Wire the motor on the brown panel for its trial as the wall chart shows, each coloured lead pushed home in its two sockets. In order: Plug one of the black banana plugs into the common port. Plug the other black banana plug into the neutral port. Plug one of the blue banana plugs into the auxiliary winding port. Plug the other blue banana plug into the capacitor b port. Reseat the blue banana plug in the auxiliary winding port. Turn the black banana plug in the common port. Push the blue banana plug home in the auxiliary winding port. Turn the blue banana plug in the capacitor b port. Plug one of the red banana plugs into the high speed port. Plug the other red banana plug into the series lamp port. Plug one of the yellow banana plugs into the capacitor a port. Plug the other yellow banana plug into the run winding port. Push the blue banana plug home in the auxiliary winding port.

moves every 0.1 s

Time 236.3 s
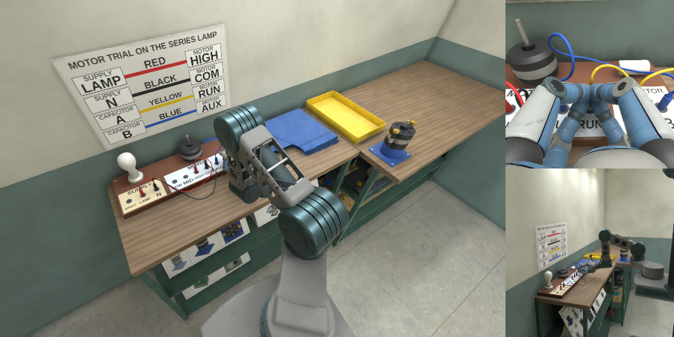C548 R474674424447528580569570520003t500492655i508500655m500514657r487500658e492594364

R499502502e499507500
R500503501e500506500
R500504500e502505500
R501503499500500501500i485500491m500482489r520500488
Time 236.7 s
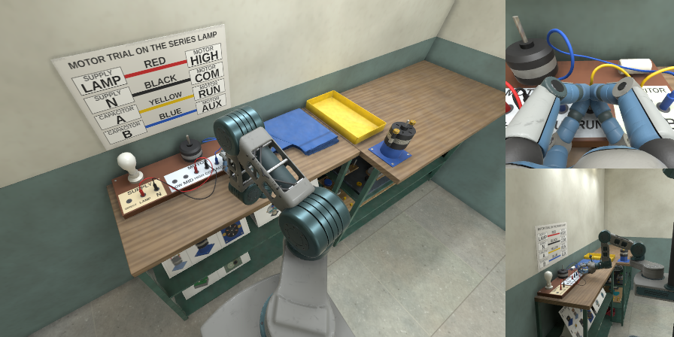C548 R474674424447528580568570521003t500492655i508500655m500514657r487500658e492596364

Rt500511494i483500489m500479488r522500486
Rt500513493i480500487m500477486r525500484
Rt500513492i479500486m500476485r526500483
hold
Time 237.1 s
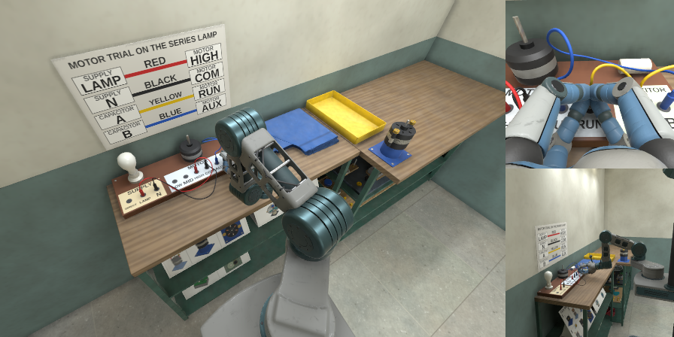C548 R474675424447527580568570521003t500492655i508500655m500514657r487500657e493596363

R501503499
R501504499
R501505500e498507500
R501506500e498509500
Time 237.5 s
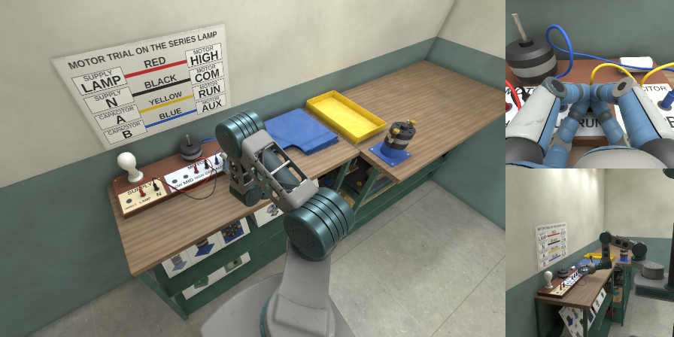C548 R474676424447527580568570521003t500492655i508500655m500514657r487500657e493597364

hold
R501504499
hold
hold
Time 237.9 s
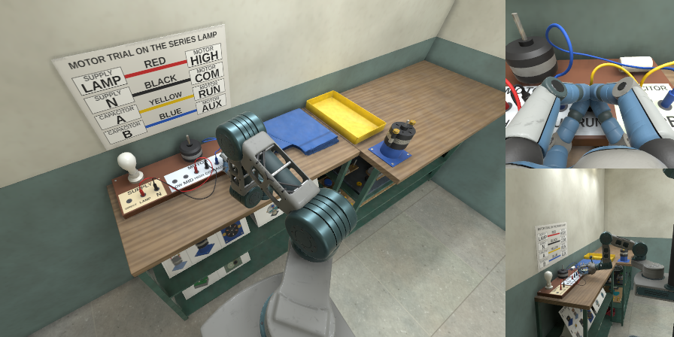C548 R474676425447527580568570521003t500492655i508500655m500514657r487500657e493599363

R501502500
R501501500i480500486
Rt500507495i487500491m500483489r518500488
R501500499t500497500i500500498m500495497r505500496
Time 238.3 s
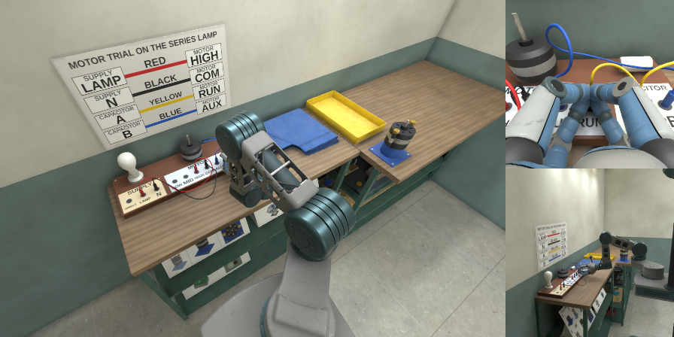C548 R474676424447527580568571521003t500491655i508500655m500514657r487500657e493598363

Rt500490502i510500502m500505500r494500500
Rt500489503i512500503m500506501r493500501
R500500500i509500503m500506501r493500501
Ri504500501m500503501
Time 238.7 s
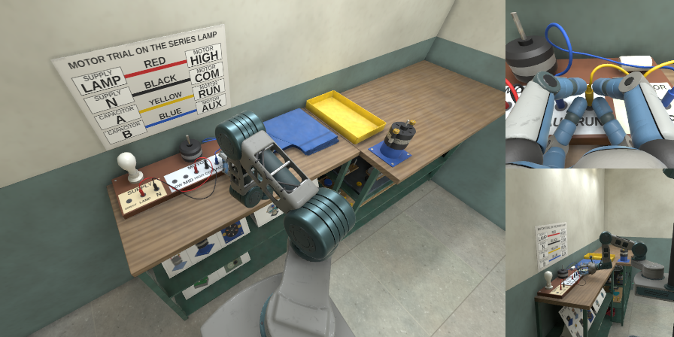C548 R474676424447527580568570521018t500481658i519500657m500518657r481500658e493598363

Rr499500500
R499500500499501500500t500496500i505500500m500506501r496500500
R498497500497507498500m500507501
R496493500495514497500m500508501
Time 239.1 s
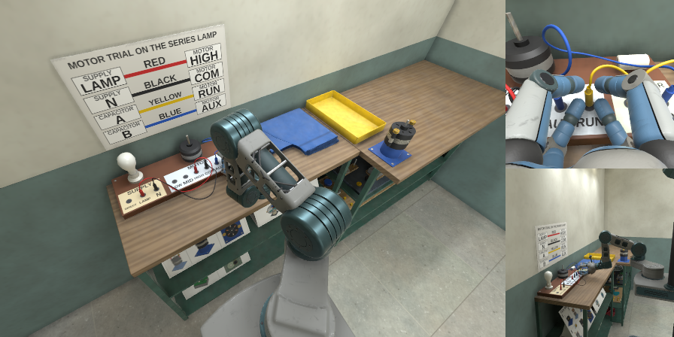C548 R474675424453531583571569514027t500477658i523500658m500523658r477500658e490596362

R495488500492522497500m500503500e471462472
R495486501489527497500m500500499
R494486500487528497500
R494487499485528498500m500499500
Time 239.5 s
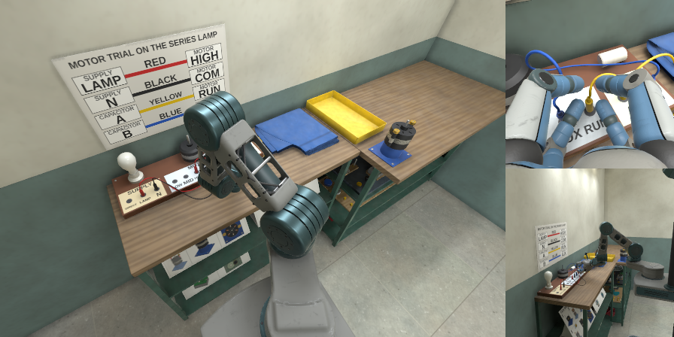C548 R473670425486545588571566477029t500477658i524500658m500524657r477500658e481579351

R495490500483527500500m500499500
R495494501482525502500
R495497502482524504500
R496498502482524506500
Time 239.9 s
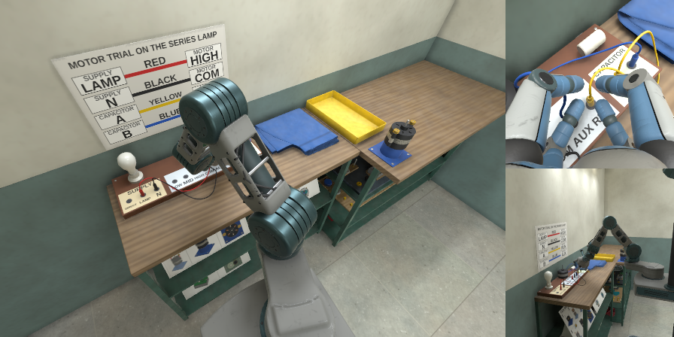C548 R472668425514566574553558439028t500477658i524500658m500524657r477500658e482568345

R497498503482522508500
R498499504482521510500
R500500505483520512500
R500503504483519513500
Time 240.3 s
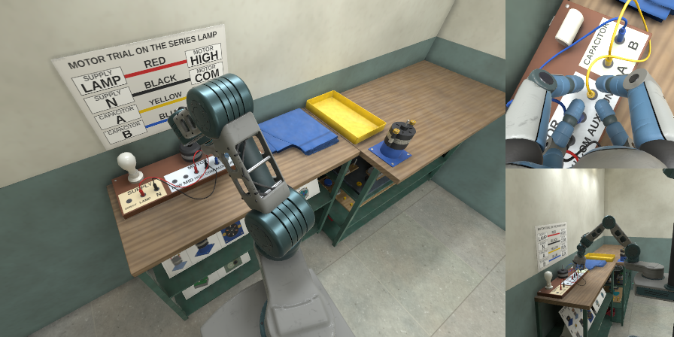C548 R471669426521584549523544413028t500477658i524500658m500524657r477500658e485568348

R501507504483518515500
R502511505483517517500
R504512505484517519500
R504513505485515520500r499500500
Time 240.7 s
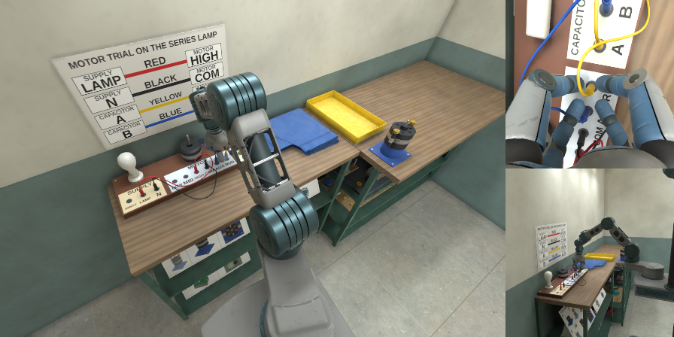C548 R472674426508597523492524403028t500477658i524500658m500524657r477500657e492571356

R504510504488512519500
R503507503491509515500
R502504502495506509500
hold
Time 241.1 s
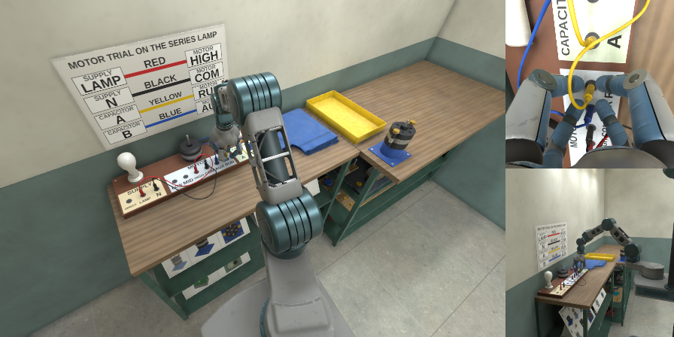C548 R472676427493599512478510403028t500477658i524500658m500524657r477500657e500573363

Rr499500501
hold
Rr499500501
Rr499500500
Rt500506500i495500500m500495500r506500500
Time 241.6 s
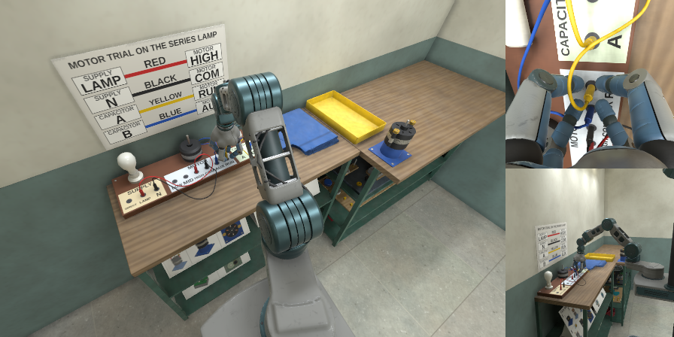C548 R472676427493599512478510403028t500477658i524500658m500524657r476500658e501573363

hold
Rt500506500i495500500m500495500r506500500
Rt500506500i495500500m500495500r506500500
Rt500506500i495500500m500495500r506500500
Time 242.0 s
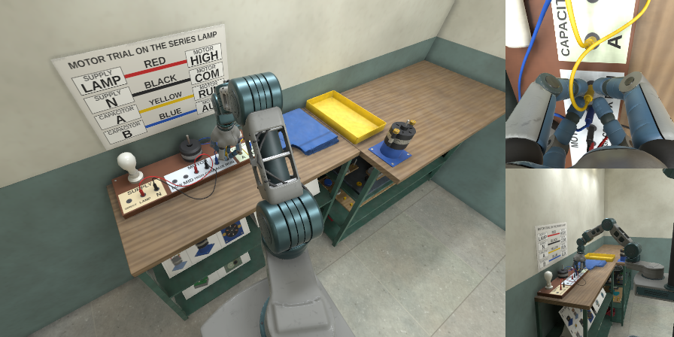C548 R472676427493599512478510403015t500484658i518500658m500518657r483500658e501573363

Rt500506500i495500500m500495500r506500500
Ri495500500m500495500r506500500
Rt500500499i495500500m500499500r501500499
Rt500507497i493500497m500493497r509500496
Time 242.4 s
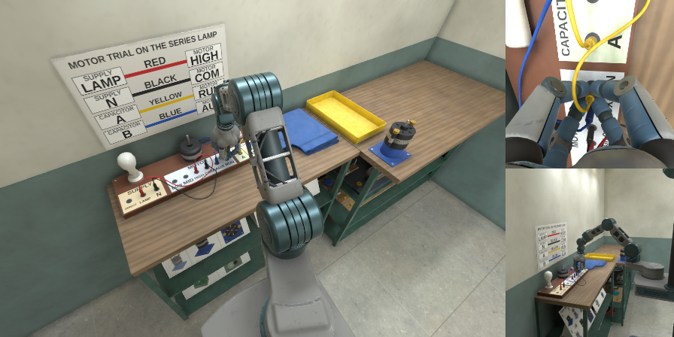C548 R472676427493599512478510403009t500487658i514500659m500515658r486500659e501573363

Rt500515492i481500489m500480489r521500488
Rt500519490i476500484m500475485r526500484
hold
R500501500
R500502500
R500504500t500518489i476500484m500475484r526500483
